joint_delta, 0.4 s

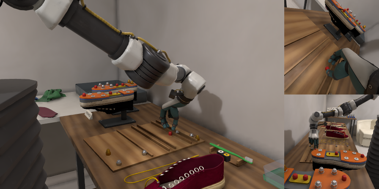R joints 17 52 52 85 -69 -75, 395 -578 49, 0 0 -100, 81 59 0, 23, tips 15 28 125, 24 66 125, 6 66 125, -10 40 66, -21 39 60. Torso joints 419. Base. Camera -530 -368 418, 97 -10 -24, -10 -99 -1

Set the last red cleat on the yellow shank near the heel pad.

R508493486494500491499t500499500i500501500m500501500r500500499l500500500 B500500500
